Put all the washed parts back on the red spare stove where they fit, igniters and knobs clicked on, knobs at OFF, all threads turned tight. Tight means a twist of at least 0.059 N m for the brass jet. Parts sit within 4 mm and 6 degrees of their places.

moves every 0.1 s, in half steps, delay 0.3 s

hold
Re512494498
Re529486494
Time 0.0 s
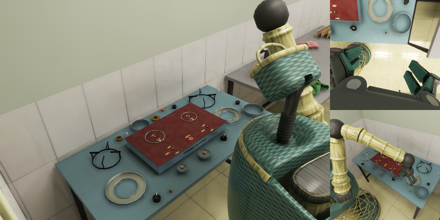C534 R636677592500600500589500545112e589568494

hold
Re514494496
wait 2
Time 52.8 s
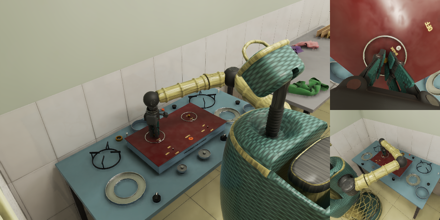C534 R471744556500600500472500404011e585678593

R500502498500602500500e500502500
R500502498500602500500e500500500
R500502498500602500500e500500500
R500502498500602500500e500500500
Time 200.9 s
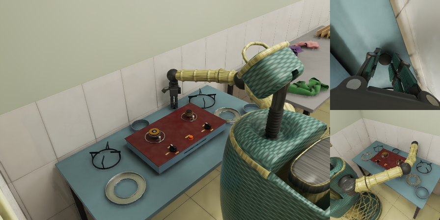C534 R501761658500600500502500600032e603685597

hold
R500494500
R500486498
R497470494
R496454488
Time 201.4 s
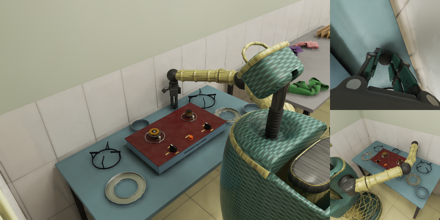C534 R501761658499600500502500600032e603685597

R492444471
R485442452e516474502
R476450431e516476500
R472460413e514476500
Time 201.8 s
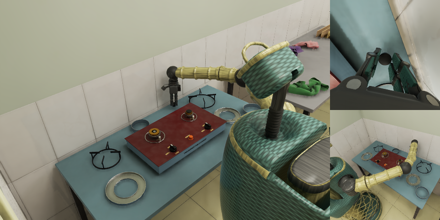C534 R500754657499600500502500600032e604681597

R468466399e506482501
R467468394e506478499
R467472394e498478498
R465472394e490480497
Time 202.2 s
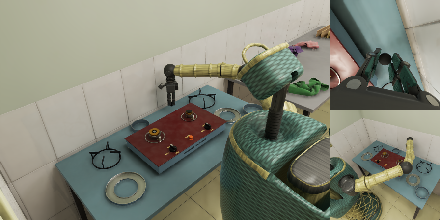C534 R495744641499600501502499600032e608676598

R465470392e488486498
R465470392e481482497
R465472392e475482495
R465474392e471482494
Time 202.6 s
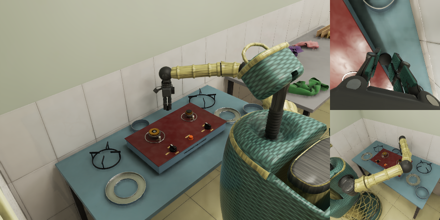C534 R489738618499600501502499600032e608671597

R465472392e467480493
R467470394e467484493
R467470394e462482491
R465472394e454480488
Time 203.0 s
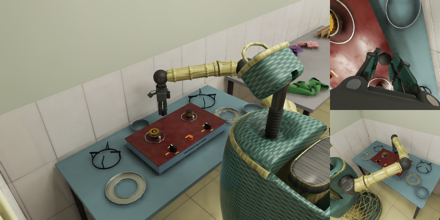C534 R482732594500600501502499600032e603667596

R468476399e456484488
R471482407e458486488
R477492424e462490489
R482504446e471498492
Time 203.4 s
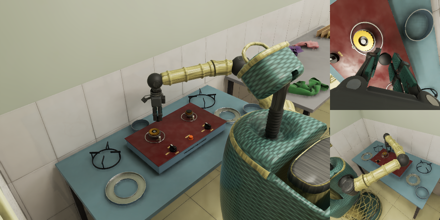C534 R476726572500600501502499600032e595662594

R489516467
R496520486
R499514496
R500508498
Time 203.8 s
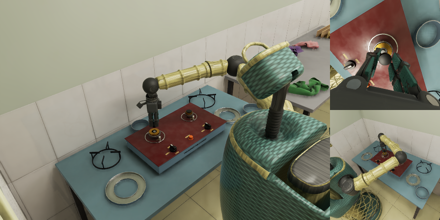C534 R471725557500600501502499600032e587660592

R500508498
R500510500
R500508500
R500506500
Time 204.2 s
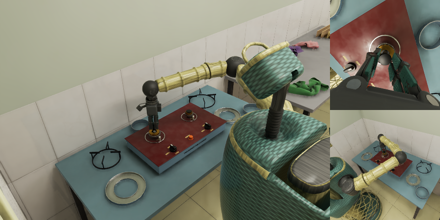C534 R471728556500600500502500600032e586661591

hold
R500502500
hold
hold
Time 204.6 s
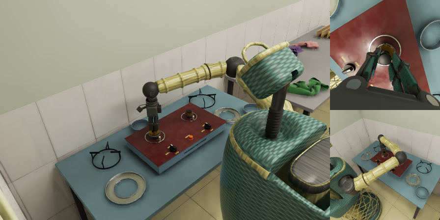C534 R471730556500600500502500600032e586662592

hold
R500500498
R500504498
R500508500
R500510500e500512502
R500510500
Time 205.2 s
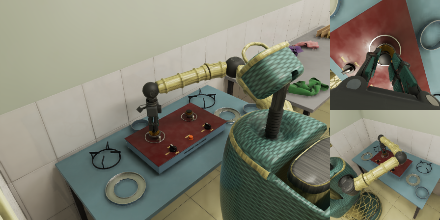C534 R471730556500600500502500600032e586662592

R500510500
R500510498
R500510498
R500510498
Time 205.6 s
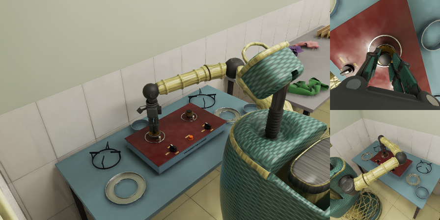C534 R471732556500600500502500600032e586664592

R500510500
R500508500
hold
hold
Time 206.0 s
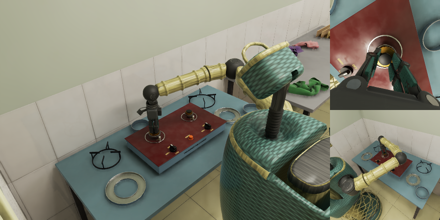C534 R471735556500600500502500600032e586665592

R500500500500500500510
R500498498
hold
hold
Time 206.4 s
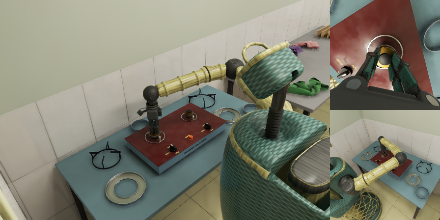C534 R471736556500600500502500600032e586665592

hold
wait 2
R500492500
R500484498
R495472493e494492497
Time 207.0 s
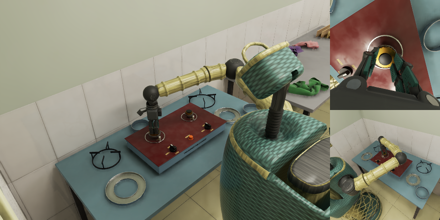C534 R471735556500600500502500600042e586665592

R490466483e489492495
R477476465e472490490
R464492446500500500486e451492483
R452512428e434502477
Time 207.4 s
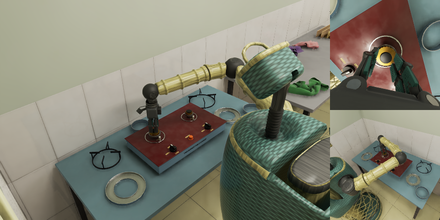C534 R471731555500600500502500600042e585663592

R444530417e423512472
R441540411e417518467
R441542411e416520463
R443540411e420520461
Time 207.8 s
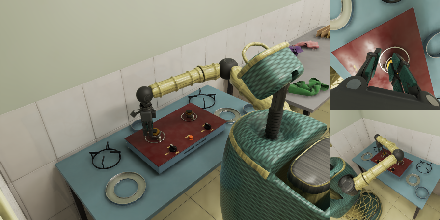C534 R463731542500600500502500600028e576662588

R441540413e419522457
R443540413e419524453
R446542417e425526452
R454544428e440526458
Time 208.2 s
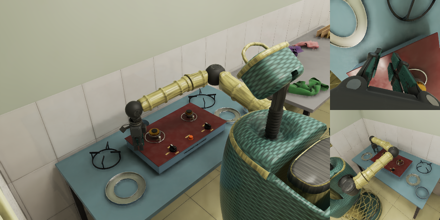C534 R450740523500600500502500600028e558666580

R464548444e451530464
R479544467e469530478
R490538485
R497526494
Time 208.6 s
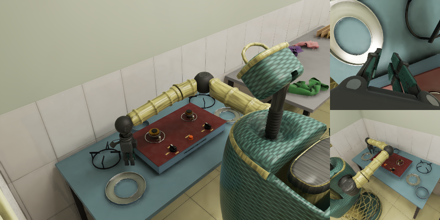C534 R440749506500600500502500600028e542672569

R500516498
R500508500
R500506502
R500504502
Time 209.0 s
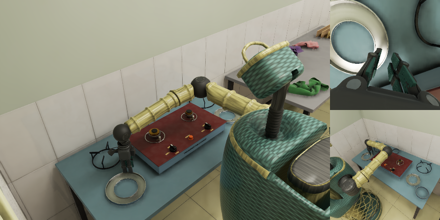C534 R438757502500600500502500600028e538677566

hold
hold
hold
hold
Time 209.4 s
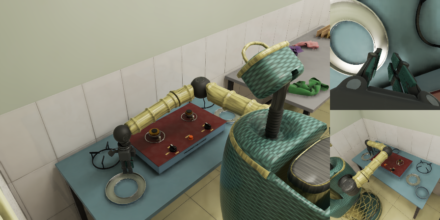C534 R438758502500600500502500600028e537677566

R500506500
R498512500
R496520501
R496524503e496522501
R498522500e496520501
R500514500
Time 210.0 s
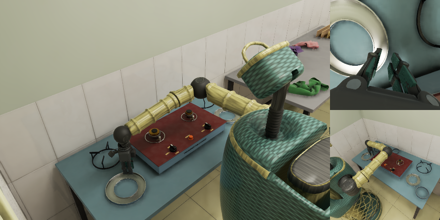C534 R437760503500600500502500600028e537678566

hold
R500500500500500498500
R500500500500500498472
hold
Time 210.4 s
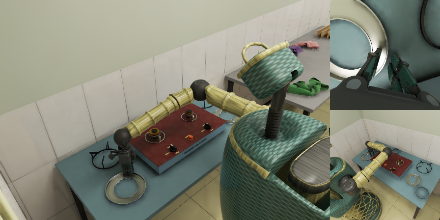C534 R437764503500600500502500600028e537681565

hold
hold
hold
hold
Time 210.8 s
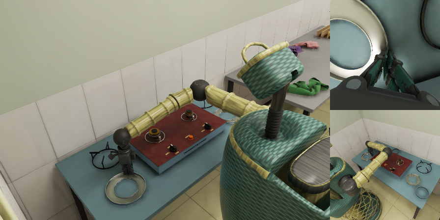C534 R437764503501600500502500600005e537681565

R500492498
R502482498
R502462500
R500442500e509470505
R500418500e509464505
R500404500e508454503
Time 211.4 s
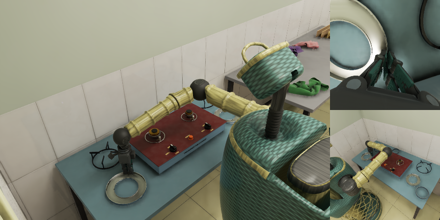C534 R437762503500600500502500600005e537679565

R503400508e513446504
R508412515e519456509
R517430538e533468522
R528452559498500500500
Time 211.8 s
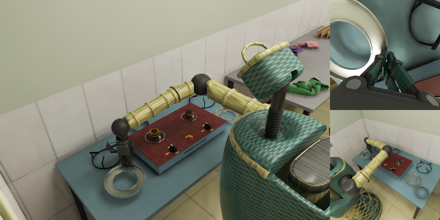C534 R437746503500600500502500600005e538671566

R537472580e560488542
R545484595e569496547
R549492602e573500546
R549492604e575500544
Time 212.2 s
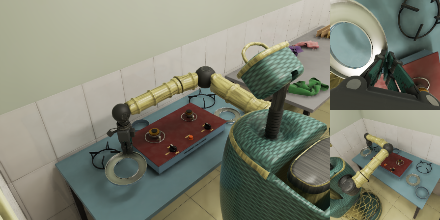C534 R441731511500600500502500600005e545663570

R549492602e574500540
R549492602e569500535
R549494602e573498532
R549492602e569500529
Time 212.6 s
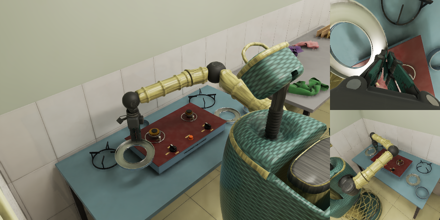C534 R450728532500600500502500600005e560662581

R549490602e564504525
R548492600e566504523
R545498593e557502518
R538504582e551506515
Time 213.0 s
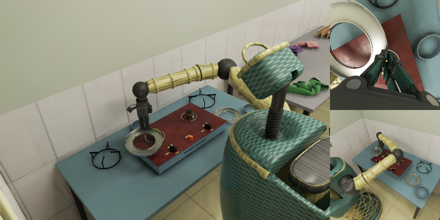C534 R460727555500600500502500600005e576662588

R526518559e530512510
R517532538e519518507
R508544517e509520505
R503548506e503524504
